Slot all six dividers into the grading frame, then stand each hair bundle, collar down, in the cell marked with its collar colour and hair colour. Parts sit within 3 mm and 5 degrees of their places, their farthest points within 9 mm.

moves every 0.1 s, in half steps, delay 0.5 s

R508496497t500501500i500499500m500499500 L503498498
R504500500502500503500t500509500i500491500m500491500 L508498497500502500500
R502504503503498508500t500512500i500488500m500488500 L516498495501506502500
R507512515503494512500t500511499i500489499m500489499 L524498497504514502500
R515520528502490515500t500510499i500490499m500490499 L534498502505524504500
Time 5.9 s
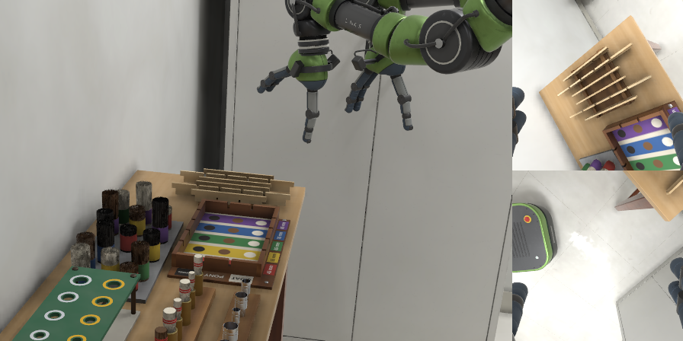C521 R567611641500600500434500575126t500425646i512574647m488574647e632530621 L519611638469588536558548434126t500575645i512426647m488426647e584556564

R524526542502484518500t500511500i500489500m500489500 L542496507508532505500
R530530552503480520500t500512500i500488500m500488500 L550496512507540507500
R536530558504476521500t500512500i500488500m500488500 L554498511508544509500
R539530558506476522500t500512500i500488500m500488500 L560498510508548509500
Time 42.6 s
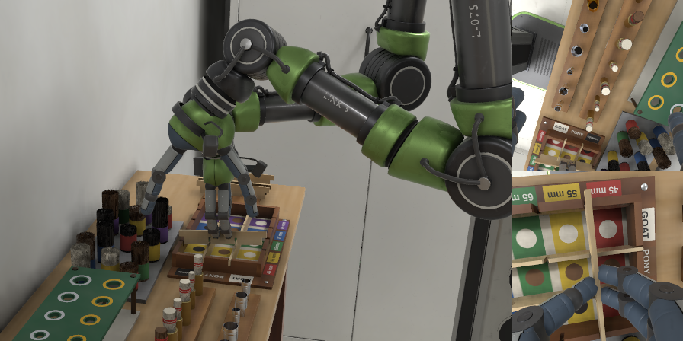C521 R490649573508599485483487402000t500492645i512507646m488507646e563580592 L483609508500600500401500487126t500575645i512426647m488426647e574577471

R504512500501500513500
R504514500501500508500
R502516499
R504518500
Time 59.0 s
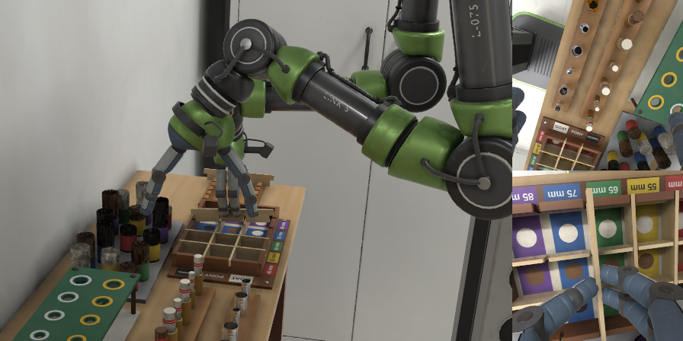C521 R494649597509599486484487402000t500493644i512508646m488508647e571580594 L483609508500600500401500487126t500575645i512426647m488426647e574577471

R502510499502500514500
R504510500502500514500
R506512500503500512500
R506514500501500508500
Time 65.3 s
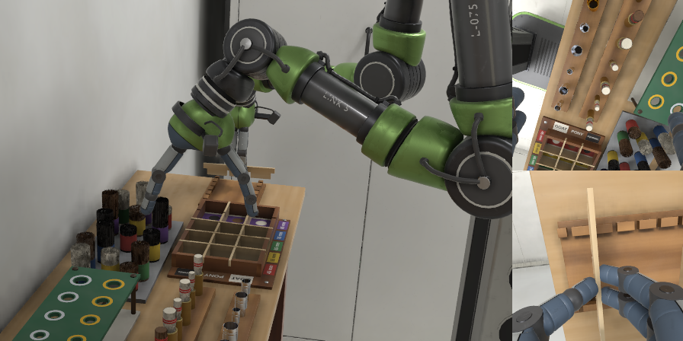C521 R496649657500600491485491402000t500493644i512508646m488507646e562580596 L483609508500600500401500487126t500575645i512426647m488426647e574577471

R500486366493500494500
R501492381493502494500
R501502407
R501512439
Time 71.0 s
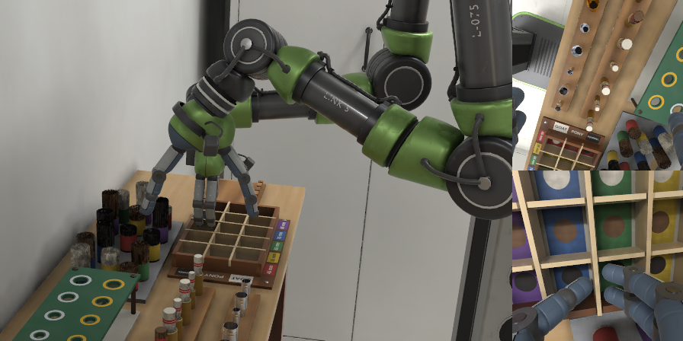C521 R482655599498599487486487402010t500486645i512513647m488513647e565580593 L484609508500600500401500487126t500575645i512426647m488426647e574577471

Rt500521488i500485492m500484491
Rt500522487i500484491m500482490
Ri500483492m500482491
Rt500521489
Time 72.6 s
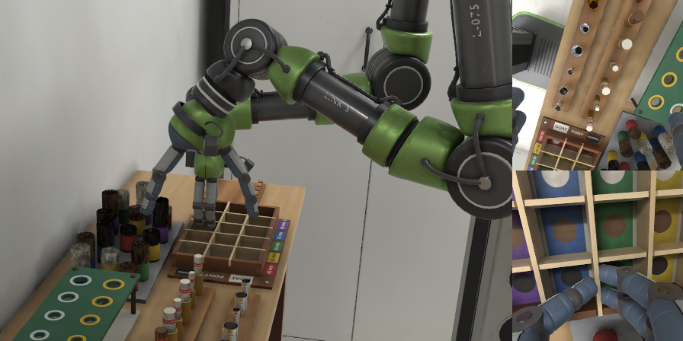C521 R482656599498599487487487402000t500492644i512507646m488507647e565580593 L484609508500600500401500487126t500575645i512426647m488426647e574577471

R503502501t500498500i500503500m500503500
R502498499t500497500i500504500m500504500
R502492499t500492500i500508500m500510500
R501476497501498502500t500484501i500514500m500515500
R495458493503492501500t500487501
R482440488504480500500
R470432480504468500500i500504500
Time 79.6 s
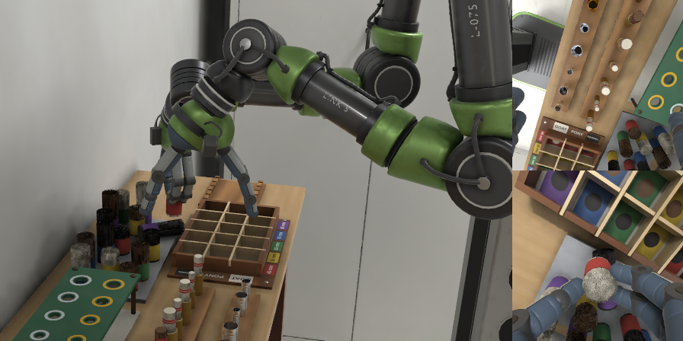C521 R470641593500600500548500412021t500481645i512519646m488518647e565580593 L483609508500600500401500487126t500575645i512426647m488426647e574577471

R588508425497490499500
R569514442499492498500
R545514462
R524510479
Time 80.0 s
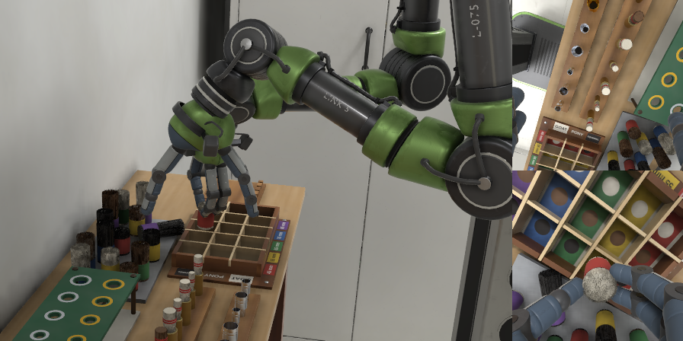C521 R486641578499600501554501416021t500481645i512519646m488518647e576580598 L484609508500600500401500487126t500575645i512426647m488426647e574577471

hold
hold
hold
hold
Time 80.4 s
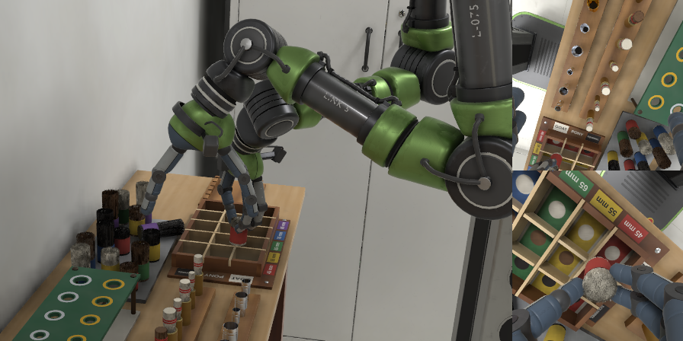C521 R500642567499600501559501419021t500481645i512519646m488518647e579579603 L484609508500600500401500487126t500575645i512426647m488426647e574577471

R500518500
R500534500
R500542500
R500538500
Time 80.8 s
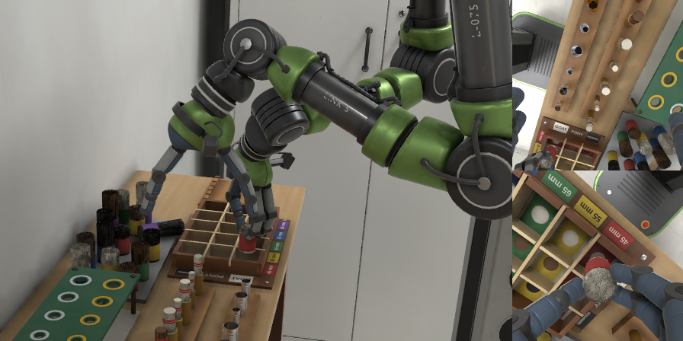C521 R502643565500600500559500419021t500481645i512519646m488518647e579579604 L483609508500600500401500487126t500575645i512426647m488426647e574577471

R500530500
R502520499
R503512501
hold
hold
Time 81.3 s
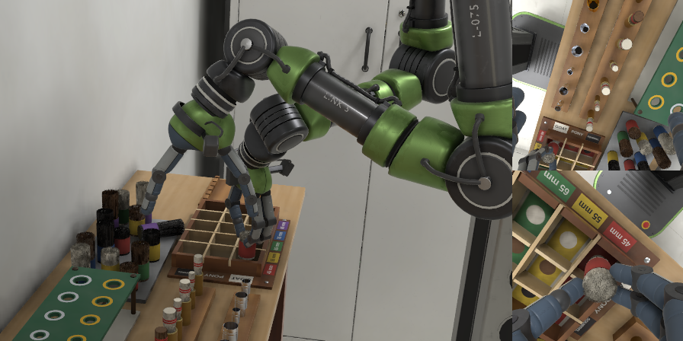C521 R501647565500600500559500419021t500481645i512519646m488518647e579579603 L484609508500600500401500487126t500575645i512426647m488426647e574577471

hold
hold
Rt500508497i500493498m500493498
Rt500503499i500498499m500498499
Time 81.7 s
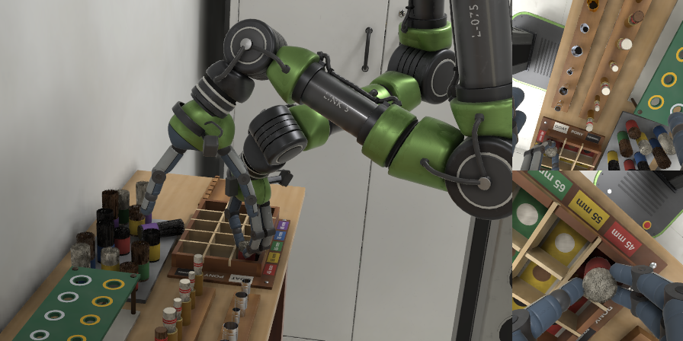C521 R501652565500600500559500419021t500481645i512519646m488518647e578579603 L484609508500600500401500487126t500575645i512426647m488426647e574577471

Rt500499500i500501500m500501500
Rt500498500i500502500m500502500
Rt500497500i500503500m500503500
Rt500496500i500504500m500504500
Rt500494500i500506500m500507500
Ri500504500m500505500
hold
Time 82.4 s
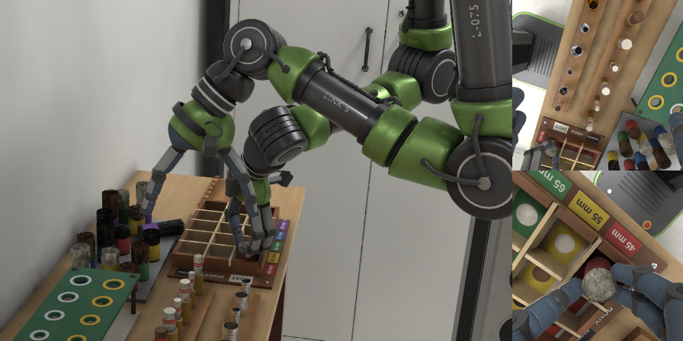C521 R501652565500600500559500419024t500479645i512520646m488520647e578579603 L484609508500600500401500487126t500575645i512426647m488426647e574577471

hold
R500496500
R502478499
R497458503498500501500
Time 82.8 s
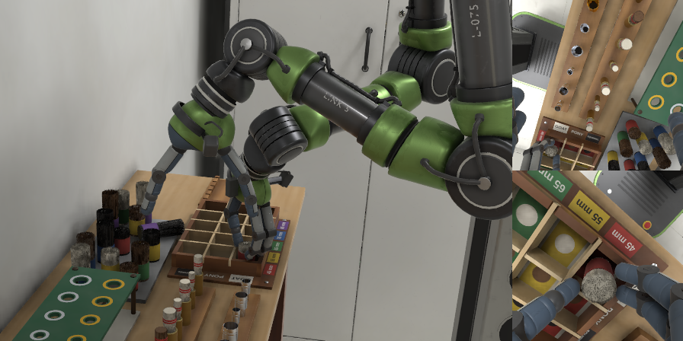C521 R501652565500600500559500419036t500473645i512526646m488526647e578579603 L484609508500600500401500487126t500575645i512426647m488426647e574577471

R473448519491504506500
R446454541482508509500
R419474561475514512500
R403492574470516516500
R394504580466516518500
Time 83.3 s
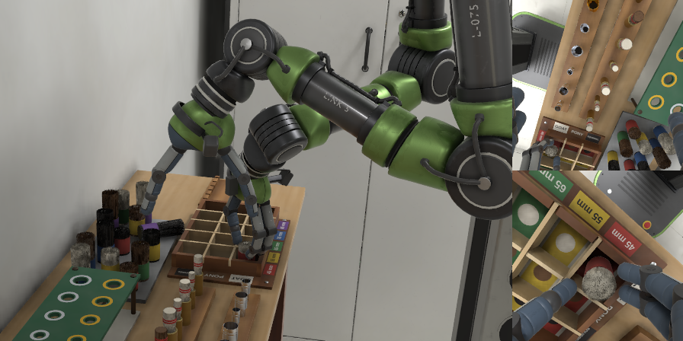C521 R501650565500600500559500419038t500472645i512527646m488527647e579579603 L484609508500600500401500487126t500575645i512426647m488426647e574577471

R391510583467516520500
R390512581467518520500
R396512579469518519500
R410510566472514516500
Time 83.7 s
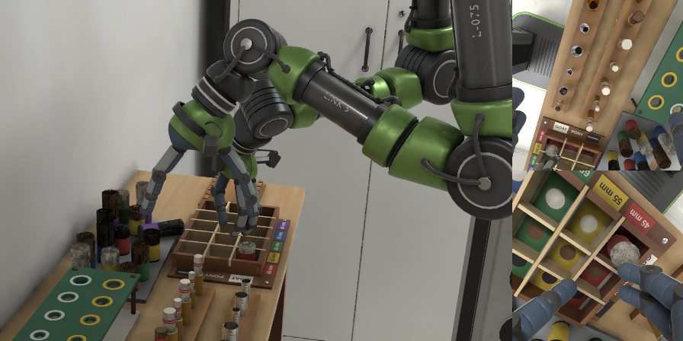C521 R492644571496599490555494417038t500472645i512527646m488527647e581579602 L484609508500600500401500487126t500575645i512426647m488426647e574577471

R433506553479512513500
R460504534
hold
R495500504499502503500
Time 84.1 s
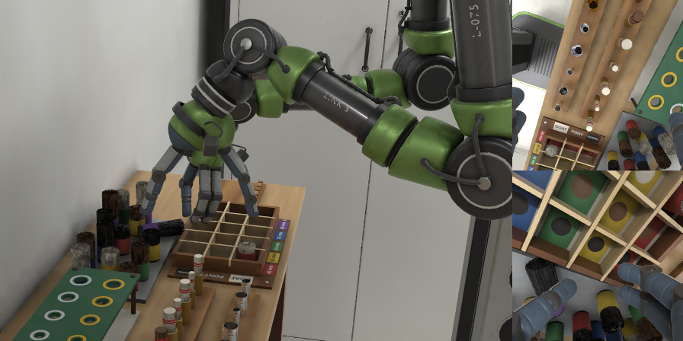C521 R474645584485595472548483414038t500472645i512527646m488527647e578580595 L484609508500600500401500487126t500575645i512426647m488426647e574577471

R500498500
hold
hold
R502516499
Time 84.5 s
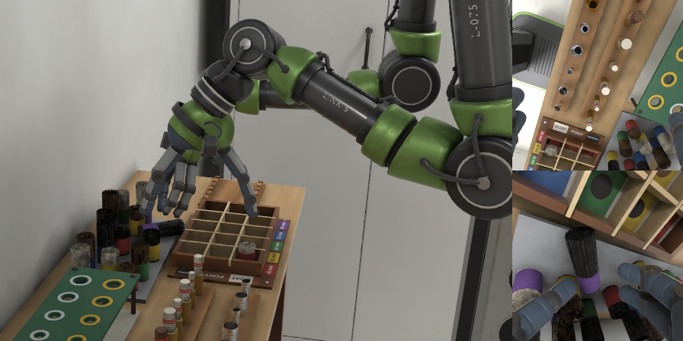C521 R463647592477590463544476414038t500472645i512527646m488527647e569580593 L483609508500600500401500487126t500575645i512426647m488426647e574577471

R502532499
R502542499
R502542499
R502538499
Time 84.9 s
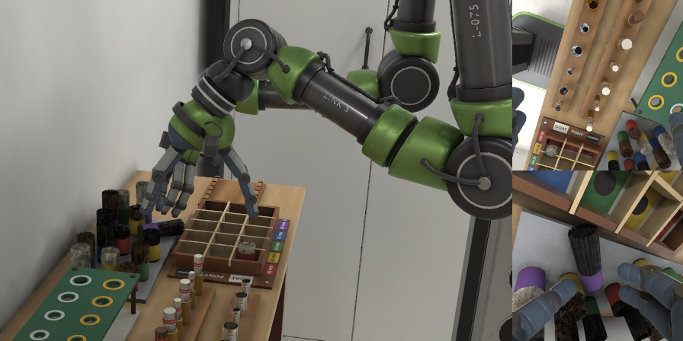C521 R463647592476590463544476414038t500472645i512527646m488527647e569580593 L484609508500600500401500487126t500575645i512426647m488426647e574577471

R502532499
R504520498
hold
hold
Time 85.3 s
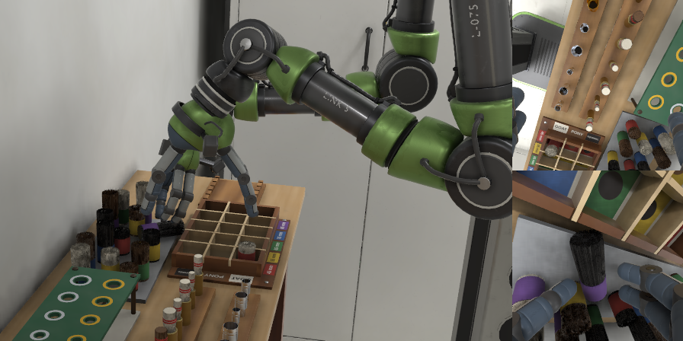C521 R463652592476590463544476414038t500472645i512527646m488527647e568580593 L483609508500600500401500487126t500575645i512426647m488426647e574577471

R503500501
hold
hold
Rt500504500i500495500m500495500
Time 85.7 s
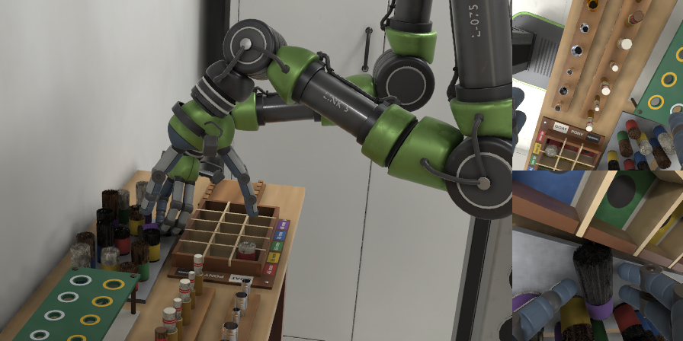C521 R463656592476590463544476414038t500472645i512527646m488527647e567580593 L483609508500600500401500487126t500575645i512426647m488426647e574577471

hold
Rt500504500i500495500m500495500
Rt500504500i500495500m500495500
Rt500504500i500495500m500495500
Rt500499500i500499500m500495500
Rt500502499i500498499m500498499
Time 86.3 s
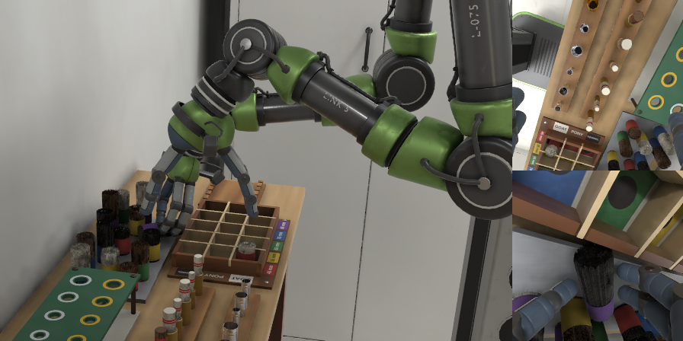C521 R463657592476590463544476414034t500474645i512524646m488525647e568580593 L483609508500600500401500487126t500575645i512426647m488426647e574577471

Rt500507498i500495498m500496498
Rt500512496i500493497m500493497
Ri500493498
Ri500492498m500492498
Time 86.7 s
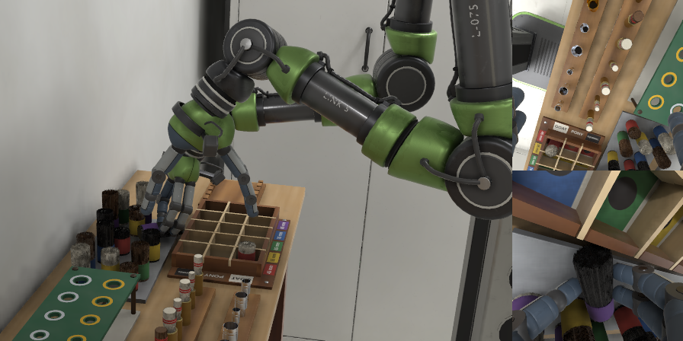C521 R463657592476590463544476414026t500477646i512520647m488520647e568580593 L483609508500600500401500487126t500575645i512426647m488426647e574577471

hold
R504486498
R507466497m500492497
R514444498506498498500
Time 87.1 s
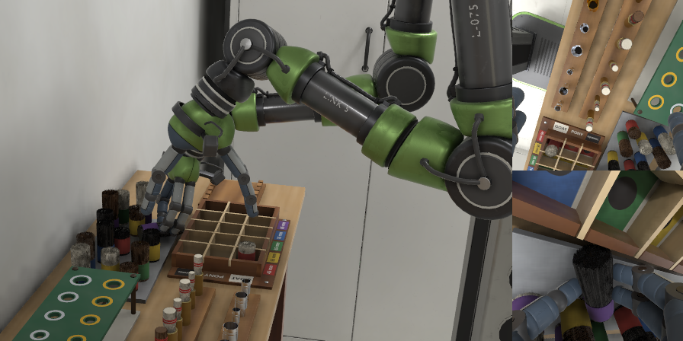C521 R463657592476590463544476414024t500478645i512520646m488519646e568580593 L483609508500600500401500487126t500575645i512426647m488426647e574577471

R524426501512494493500
R528428506521488487500
R527444508528482484500
R522464513535478479500
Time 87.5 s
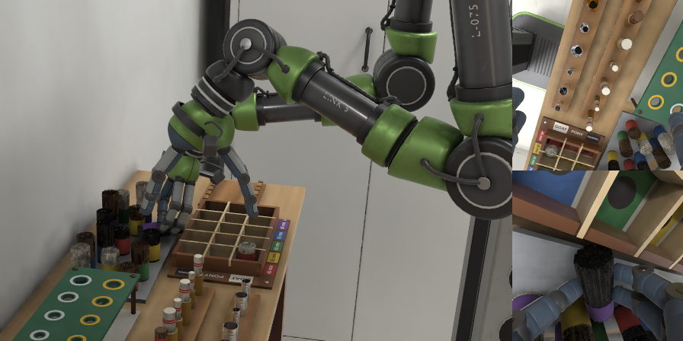C521 R463655592476590463544476413024t500479644i512520646m488519647e568580593 L483609508500600500401500487126t500575645i512426647m488426647e574577471

R520476511539474478500
R518482512539474478500
R517482510539474478500
R520484511539476478500
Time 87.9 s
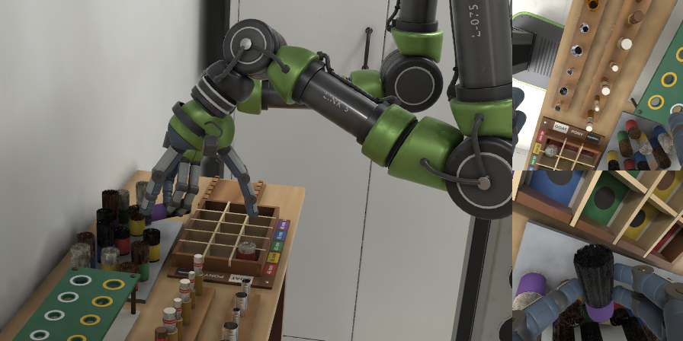C521 R466645593481593469546481414024t500479644i512520646m488519646e571580593 L484609508500600500401500487126t500575645i512426647m488426647e574577471

R520484511539476478500
R520486511539476478500
R518488512539476478500
R519492514539474478500
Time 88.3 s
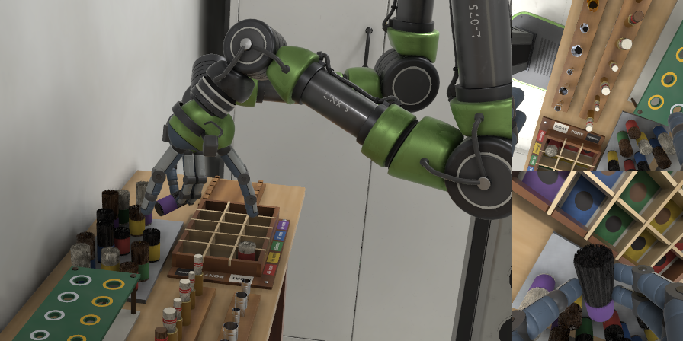C521 R470641595497599490558493419024t500479644i512520646m488519646e568580593 L483609508500600500401500487126t500575645i512426647m488426647e574577471

R518494517539474478500
R518496518539476478500
R518498518539476478500
R518500518541476479500
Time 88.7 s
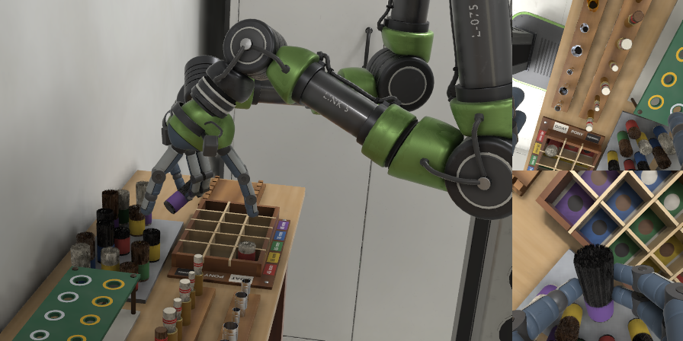C521 R473639598508599509567502426024t500479644i512520646m488519646e566580593 L483609508500600500401500487126t500575645i512426647m488426647e574577471

R519502520541474479500
R519504520539474478500
R519506520539476478500
R517506521539476478500
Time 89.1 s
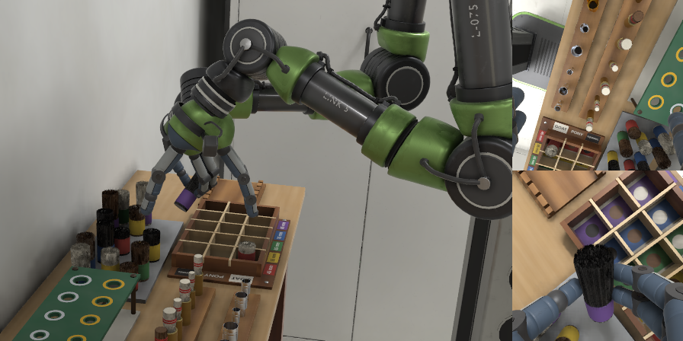C521 R476638601518592535579508439024t500479644i512520646m488519646e563580592 L483609508500600500401500487126t500575645i512426647m488426647e574577471

R518506523539476480500
R518506523539474478500
R520508522539474478500
R520508522539474478500
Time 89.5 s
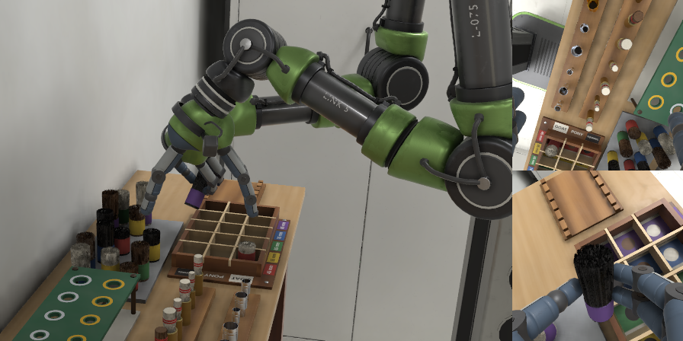C521 R479638605522581555587510451024t500479644i512520646m488519646e562580592 L483609508500600500401500487126t500575645i512426647m488426647e574577471

R520508522539476480500
R517506521536478481500
R516506517528482484500
R512504513520486490500
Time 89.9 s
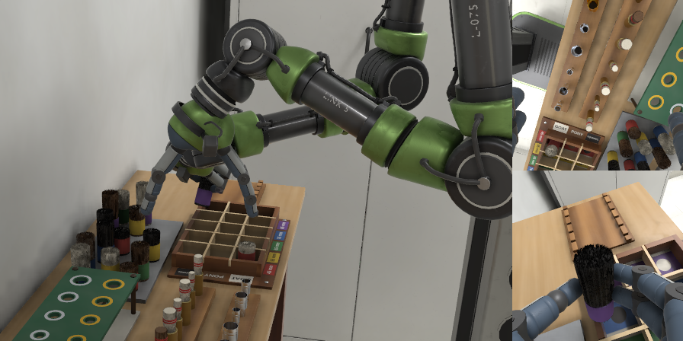C521 R481639609522564574593508465024t500479644i512520646m488519646e562580592 L483609508500600500401500487126t500575645i512426647m488426647e574577471

R507502508510492494500
hold
hold
R502498499
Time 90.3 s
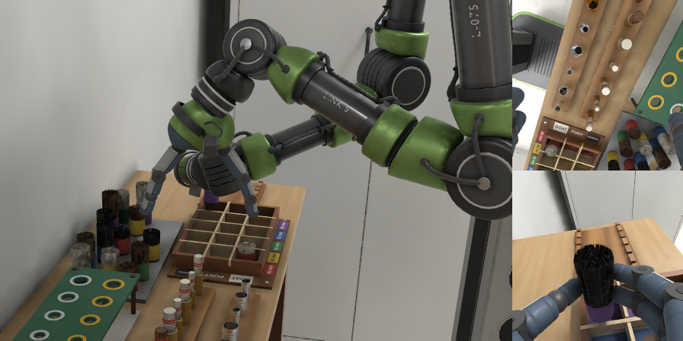C521 R484640613517542589598502481024t500479644i512520646m488519646e563580592 L483609508500600500401500487126t500575645i512426647m488426647e574577471

Rt500509498i500491497
R502500499
R503514501
R503528501
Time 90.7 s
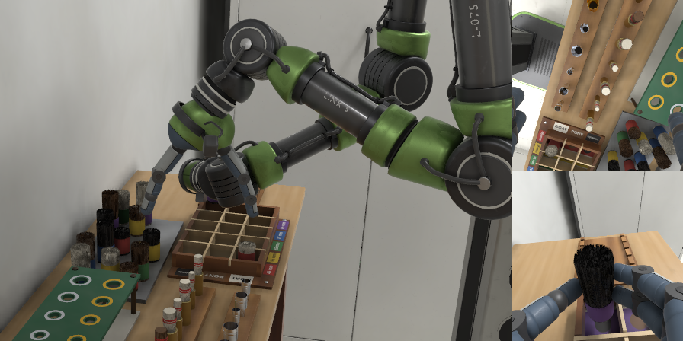C521 R485640614515537592599500484024t500479644i512520646m488519646e564580592 L483609508500600500401500487126t500575645i512426647m488426647e574577471

R503540501
R503544501
R502540499
R502530499
hold
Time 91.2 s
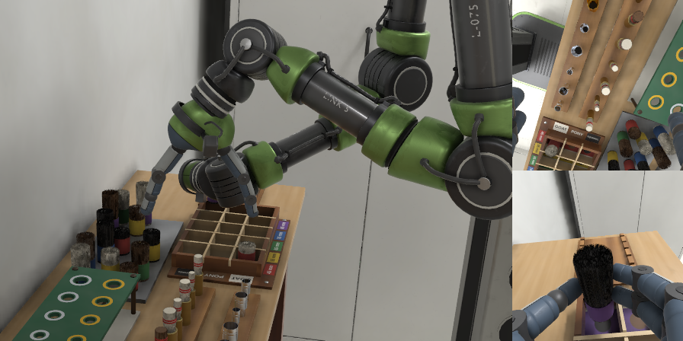C521 R485641614515538591599500484024t500478645i512520646m488519646e563580592 L483609508500600500401500487126t500575645i512426647m488426647e574577471

hold
R502502499
hold
hold
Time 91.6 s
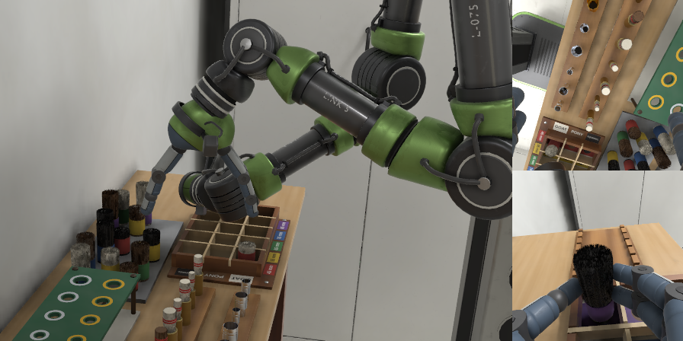C521 R485648614515537592599500484024t500478645i512520646m488519646e559580590 L483609508500600500401500487126t500575645i512426647m488426647e574577471

hold
Rt500505499i500496499m500496499
R503500501t500501500i500499500m500500501
Rt500499500i500502500m500502500
Rt500497500i500503500m500503500
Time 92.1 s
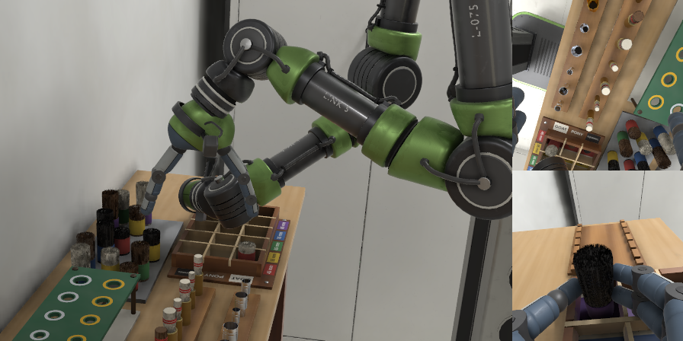C521 R485650614515538592599500484024t500478645i512520646m488519646e559580590 L483609508500600500401500487126t500575645i512426647m488426647e574577471

Rt500496500i500504500m500504500
Rt500494500i500506500m500506500
Rt500496500m500505500
Rm500504500
hold
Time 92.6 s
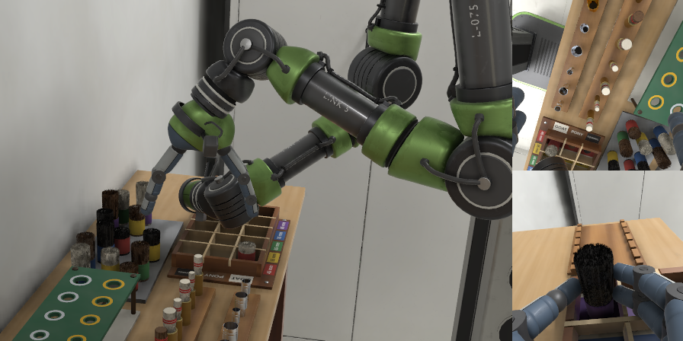C521 R485650614515538591599500484027t500477645i512521647m488521647e559580590 L483609508500600500401500487126t500575645i512426647m488426647e574577471

hold
R501490493
R498478479
R495458461
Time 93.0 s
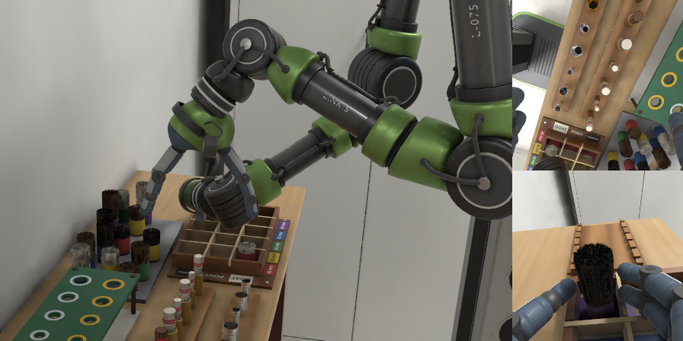C521 R485650614515538591599500484038t500471645i512527647m488526647e559580590 L483609508500600500401500487126t500575645i512426647m488426647e574577471

R491436445
R483428442491504506500
R470436452480510510500
R458450465470516516500
R452464478463520519500
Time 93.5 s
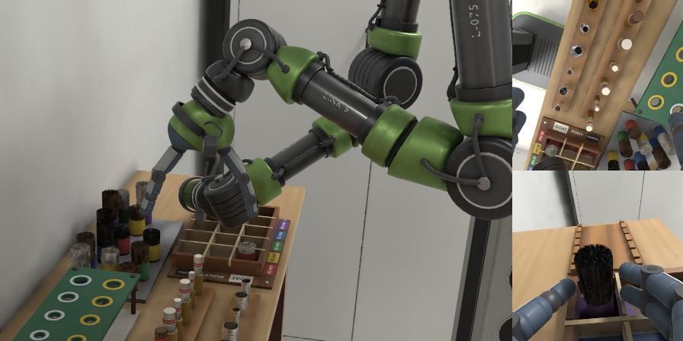C521 R485649613515538591599500484040t500471645i512528647m488528647e559580590 L483609508500600500401500487126t500575645i512426647m488426647e574577471

R450470483461520522500
R452474487460520523500
R450476488461520522500
R451478490460520523500
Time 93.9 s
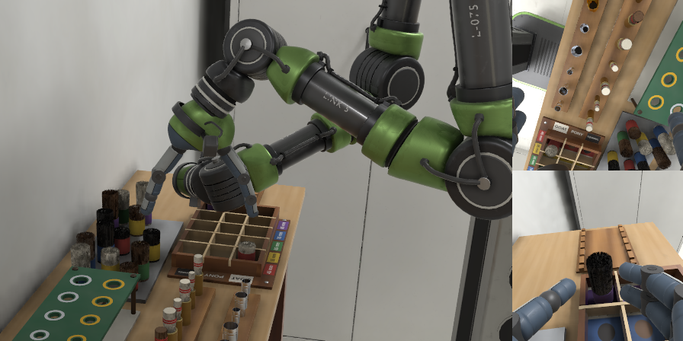C521 R481638604516544589598502481040t500471645i512528647m488528647e559580589 L484609508500600500401500487126t500575645i512426647m488426647e574577471

R451480490461520522500
R451482490461520522500
R448484489461520522500
R449488491460520523500
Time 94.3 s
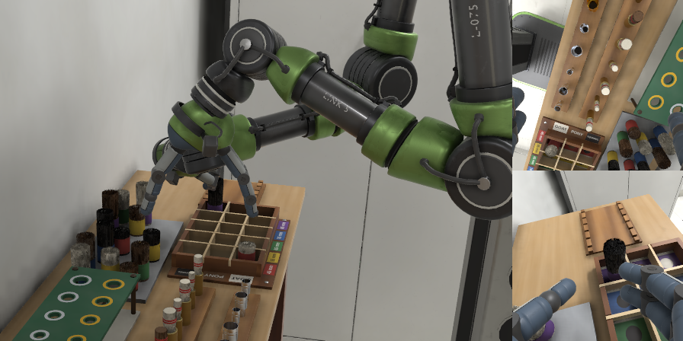C521 R474634601519561577595508471040t500471645i512528647m488528647e556580588 L483609508500600500401500487126t500575645i512426647m488426647e574577471

R447492491460520523500
R447494491460520523500
R447496491460520523500
R445500492460520523500
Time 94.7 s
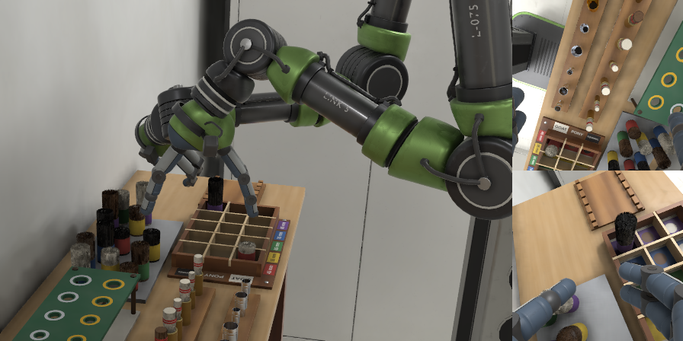C521 R466631599518579559590511458040t500471645i512528647m488528647e552579588 L483609508500600500401500487126t500575645i512426647m488426647e574577471

R445502492461520522500
R445504492461520522500
R445504492461520522500
R445504492461520522500
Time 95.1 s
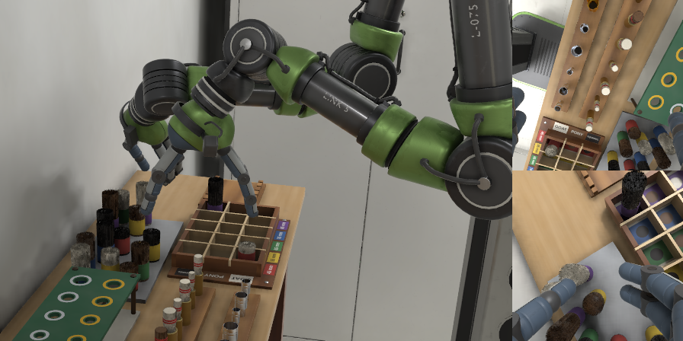C521 R457630596513592538583511446040t500471645i512528647m488528647e547579588 L483609508500600500401500487126t500575645i512426647m488426647e574577471

R452510494465518521500
R463520493473514518500
R477522496481508512500
hold
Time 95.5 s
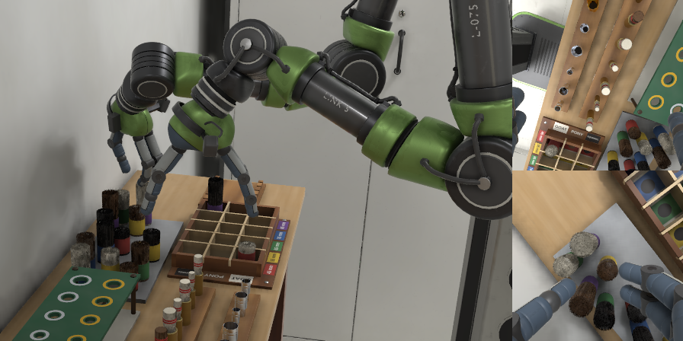C521 R447631594504599516575507434040t500471645i512528647m488528647e543578589 L483609508500600500401500487126t500575645i512426647m488426647e574577471

hold
hold
R502500499
hold
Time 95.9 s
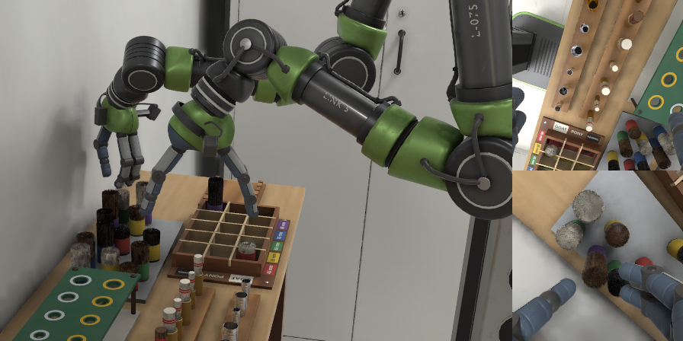C521 R438633593494600496567501426040t500471645i512528647m488528647e540577591 L483609508500600500401500487126t500575645i512426647m488426647e574577471

R502502499
R503512501
R503526501
R504534500
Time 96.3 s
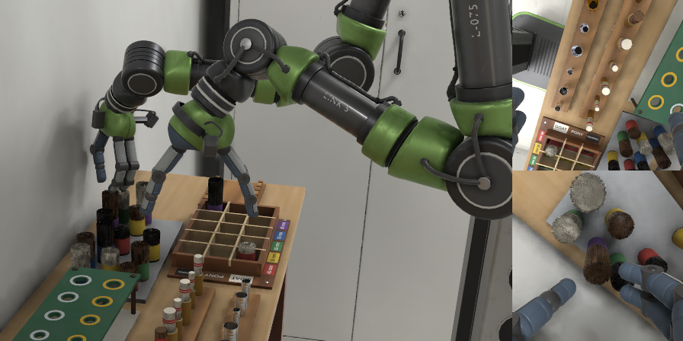C521 R437635592491599492566500425040t500471645i512528647m488528647e540577591 L484609508500600500401500487126t500575645i512426647m488426647e574577471

R503534501
R503524501
hold
R502504499
hold
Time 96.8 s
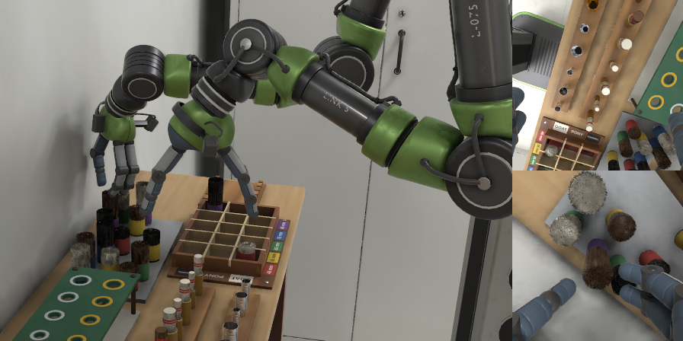C521 R437638592491599492566500425040t500471645i512528647m488528647e540577591 L483609508500600500401500487126t500575645i512426647m488426647e574577471

hold
hold
Rt500505500i500495500m500495500
hold
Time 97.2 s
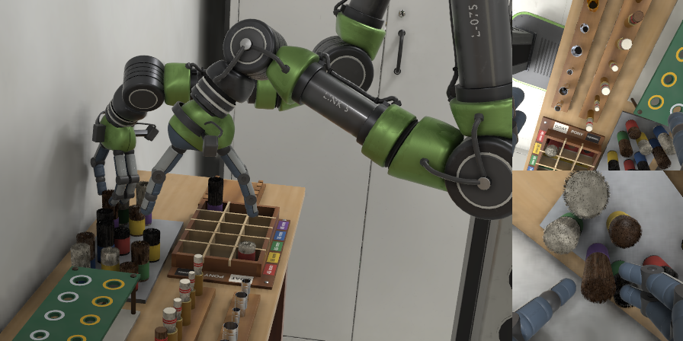C521 R437642593491599492566500425040t500471645i512528647m488528647e539577591 L483609508500600500401500487126t500575645i512426647m488426647e574577471

Rt500505500i500495500m500495500
Rt500505500i500495500m500495500
Rt500505500i500495500m500495500
Rt500505500i500495500m500495500
Rt500499500i500495500m500494500
Rt500503499i500498499m500497499
